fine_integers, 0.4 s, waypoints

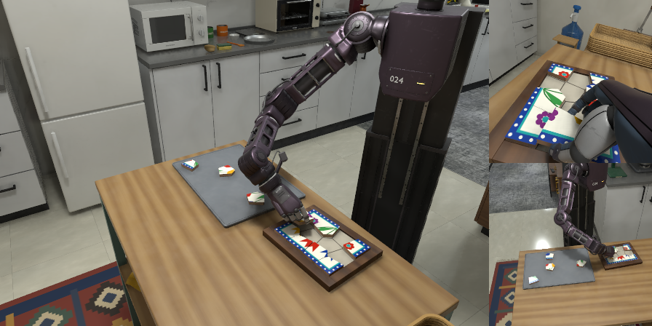R 430 -130 48, -43 23 -87, 48 88 0, 27, tips 13 11 104, 13 64 105, 6 37 53, -9 36 47, -18 35 43. Base. Camera 1174 198 683, -71 -49 -50, -56 83 -2
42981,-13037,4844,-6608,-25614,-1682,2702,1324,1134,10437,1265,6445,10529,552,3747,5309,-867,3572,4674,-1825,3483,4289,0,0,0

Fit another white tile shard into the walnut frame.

42973,-12757,4017,-6606,-25610,-1685,1215,1357,2190,10269,1346,5387,10447,552,3749,5301,-897,3512,4723,-1789,3482,4293,49,14,9
